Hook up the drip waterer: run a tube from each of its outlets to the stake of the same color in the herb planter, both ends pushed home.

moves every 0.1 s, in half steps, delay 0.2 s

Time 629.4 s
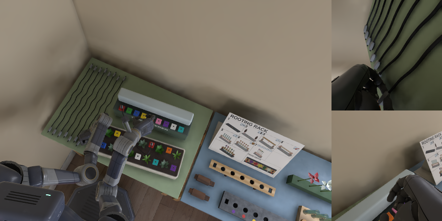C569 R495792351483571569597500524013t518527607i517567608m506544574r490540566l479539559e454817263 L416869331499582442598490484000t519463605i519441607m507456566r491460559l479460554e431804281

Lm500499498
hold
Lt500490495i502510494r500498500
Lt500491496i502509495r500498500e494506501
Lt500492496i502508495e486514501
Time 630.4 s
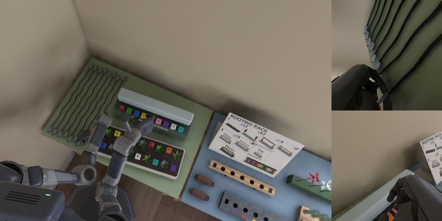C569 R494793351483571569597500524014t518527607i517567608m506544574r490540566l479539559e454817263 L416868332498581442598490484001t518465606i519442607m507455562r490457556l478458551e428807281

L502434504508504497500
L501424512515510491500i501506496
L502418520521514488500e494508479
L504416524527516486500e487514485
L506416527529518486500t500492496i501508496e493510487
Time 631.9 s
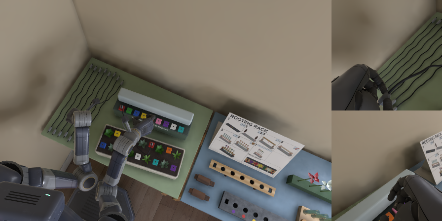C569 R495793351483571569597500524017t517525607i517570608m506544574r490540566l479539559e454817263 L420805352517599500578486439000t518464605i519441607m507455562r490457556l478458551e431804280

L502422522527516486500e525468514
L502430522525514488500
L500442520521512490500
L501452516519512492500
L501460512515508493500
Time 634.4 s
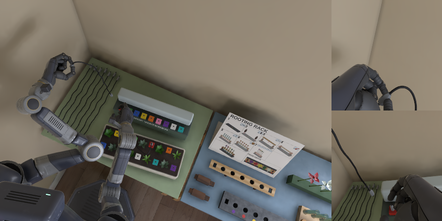C569 R459801360436567539552501585017t517525607i517570608m506544574r490540566l479539559e458819261 L426726382574547548534536413001t518465606i518442608m507455562r490457555l478458551e441768306

hold
hold
hold
hold
hold
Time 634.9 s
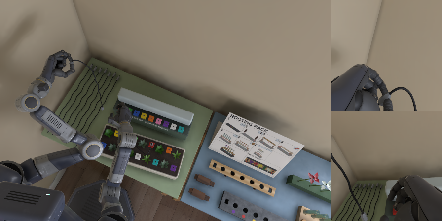C569 R458802360435567537550500586017t517525607i517570608m506544574r490540566l479539559e458819261 L426724382575544549533538414001t518465606i518442608m507455562r490457555l478458551e441767306

hold
hold
hold
hold
hold
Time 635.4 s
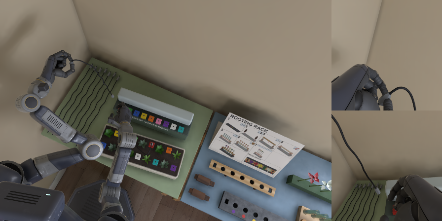C569 R458802360435567537550500586017t517525607i517570608m506544574r490540566l479539559e458819261 L426724382575544549533538414001t518465606i518442608m507455562r490457555l478458551e441767306

hold
hold
hold
hold
hold
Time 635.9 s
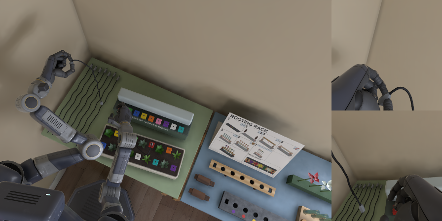C569 R458802360435567537550500586017t517525607i517570608m506544574r490540566l479539559e458819261 L426724382575544549533538414001t518465606i518442608m507455562r490457555l478458551e441767306

hold
hold
hold
hold
hold
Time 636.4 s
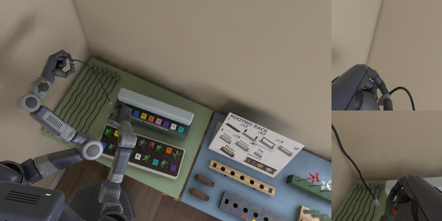C569 R458802360435567537550500586017t517525607i517570608m506544574r490540566l479539559e458819261 L426724382575544549533538414001t518465606i518442608m507455562r490457555l478458551e441767306

hold
hold
hold
hold
hold
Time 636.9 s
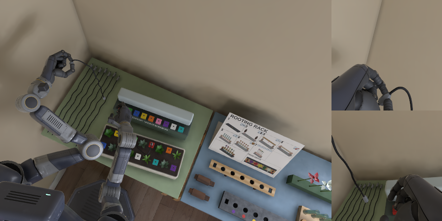C569 R458802360435567537550500586017t517525607i517570608m506544574r490540566l479539559e458819261 L426724382575544549533538414001t518465606i518442608m507455562r490457555l478458551e441767306

hold
hold
hold
hold
hold
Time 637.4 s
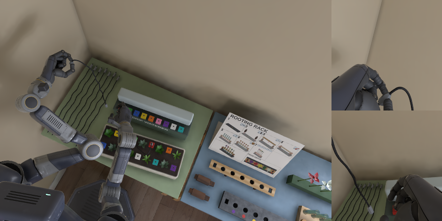C569 R458802360435567537550500586017t517525607i517570608m506544574r490540566l479539559e458819261 L426724382575544549533538414001t518465606i518442608m507455562r490457555l478458551e441767306

hold
hold
hold
hold
hold
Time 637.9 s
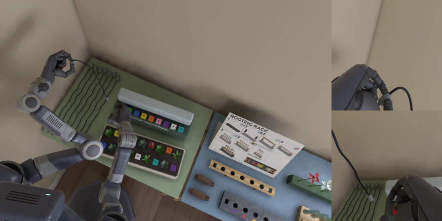C569 R458802360435567537550500586017t517525607i517570608m506544574r490540566l479539559e458819261 L426724382575544549533538414001t518465606i518442608m507455562r490457555l478458551e441767306

hold
hold
hold
hold
hold
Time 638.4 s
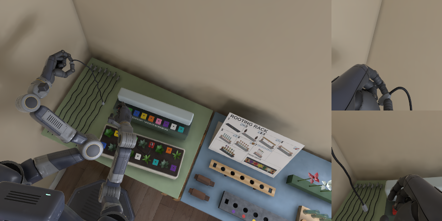C569 R458802360435567537550500586017t517525607i517570608m506544574r490540566l479539559e458819261 L426724382575544549533538414001t518465606i518442608m507455562r490457555l478458551e441767306

hold
hold
hold
hold
hold
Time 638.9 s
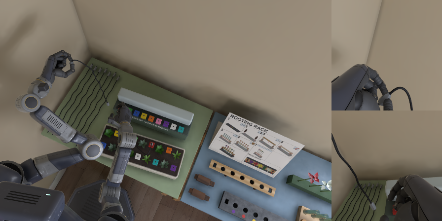C569 R458802360435567537550500586017t517525607i517570608m506544574r490540566l479539559e458819261 L426724382575544549533538414001t518465606i518442608m507455562r490457555l478458551e441767306

hold
hold
hold
hold
hold
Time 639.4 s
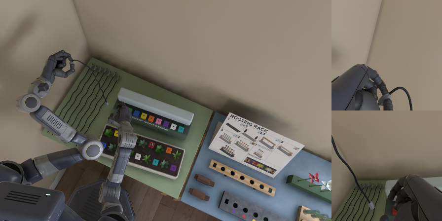C569 R458802360435567537550500586017t517525607i517570608m506544574r490540566l479539559e458819261 L426724382575544549533538414001t518465606i518442608m507455562r490457555l478458551e441767306

hold
hold
hold
hold
hold
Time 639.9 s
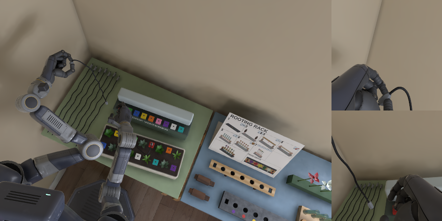C569 R458802360435567537550500586017t517525607i517570608m506544574r490540566l479539559e458819261 L426724382575544549533538414001t518465606i518442608m507455562r490457555l478458551e441767306

hold
hold
hold
hold
hold
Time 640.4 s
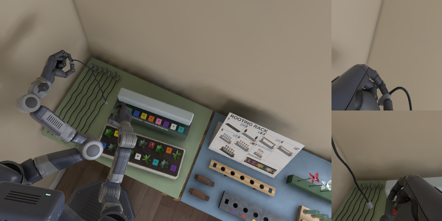C569 R458802360435567537550500586017t517525607i517570608m506544574r490540566l479539559e458819261 L426724382575544549533538414001t518465606i518442608m507455562r490457555l478458551e441767306

hold
hold
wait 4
R497510506
R493524515498500500500
R490536523498500498500
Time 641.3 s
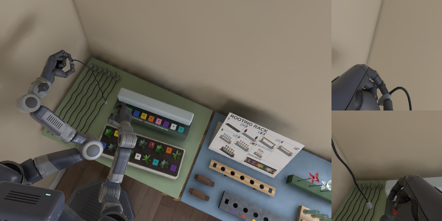C569 R458802360435567537550500586017t517525607i517570608m506544574r490540566l479539559e458819261 L426724382575544549533538414001t518465606i518442608m507455562r490457555l478458551e441767306

R489542529
R487548531e494498497
R487550533e492496501
R483542531500500498500
R482532527
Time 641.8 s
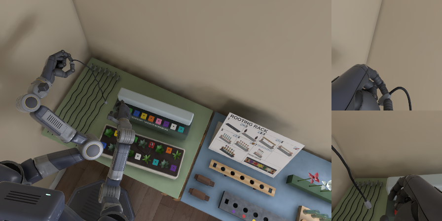C569 R455812367436567537550501587017t517525607i517570608m506544574r490540566l479539559e457819261 L426724382575545549533538414001t518465606i518442608m507455562r490457555l478458551e441767306

R478518522
R479508516
R485502507
hold
hold
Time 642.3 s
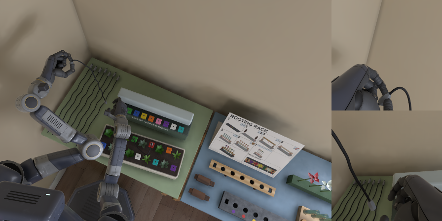C569 R450820375436568536550500587017t517525607i517570608m506544574r490540566l479539559e456818262 L426724382575545549533538414001t518465606i518442608m507455562r490457555l478458551e441767306

hold
hold
R492500503
R483500509
R479500512
R479502512
